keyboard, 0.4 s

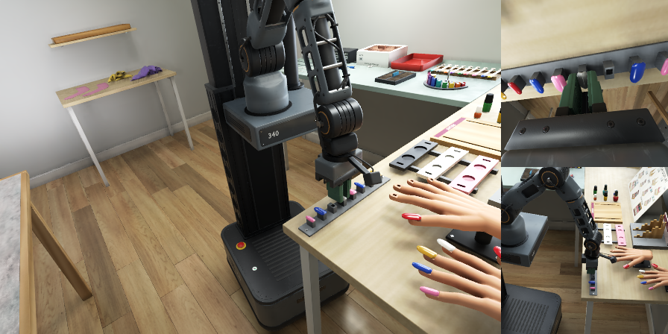R 143 438 561, 0 100 0, -81 0 -58, 13. Base. Camera 1271, -8 51 85, 99 15 0

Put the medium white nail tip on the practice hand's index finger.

> d6 r36 s3 q2 x13
